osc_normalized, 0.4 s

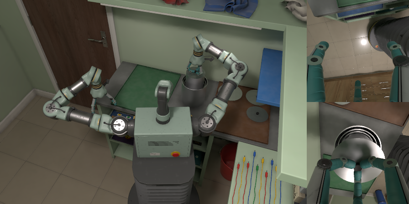R 518 -222 252, 0 0 -100, -82 58 0, 12, tips 0 -14 131, 13 7 131, -12 7 131. L 295 370 210, 0 0 -100, 0 -100 0, 142, tips 0 82 147, 71 -41 147, -71 -41 147. Base. Camera -743 12 1351, 68 3 -74, 1 -100 -3

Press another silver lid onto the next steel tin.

[0.005, -0.004, -0.286, 0.000, 0.000, 0.000, 1.00, 0.000, 0.000, 0.000, 0.000, 0.000, 0.000, 0.000, 0.000, 0.000, 0.000, 0.000, 0.000, 0.000, 0.000, 0.000, -1.00, 0.000, 0.000, 0.000, 0.000, 0.000, 0.000, 0.000, 0.000, 0.000, 0.000, 0.000, 0.000]
